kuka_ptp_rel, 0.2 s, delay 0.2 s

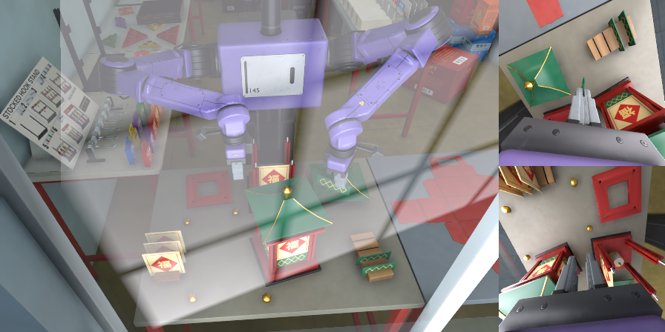R joints 114 44 73 117 -44 -99 9, 426 -123 231, 0 1 -100, -100 -1 0, 20. L joints 133 32 44 111 -41 -80 -41, 460 165 198, -1 10 -99, 85 -52 -6, 2. Torso joints 774. Base. Camera 1174 -92 971, -72 0 -69, 4 100 -4

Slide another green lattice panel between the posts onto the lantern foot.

R: PTP_REL {A1 -1.87, A2 3.50, A3 -0.91, A4 -4.93, A5 -1.73, A6 -0.34, A7 -8.16}
L: PTP_REL {A1 0.66, A2 -2.38, A3 5.86, A4 1.92, A5 2.71, A6 -1.14, A7 -4.03}
L: GRIP(0.0)
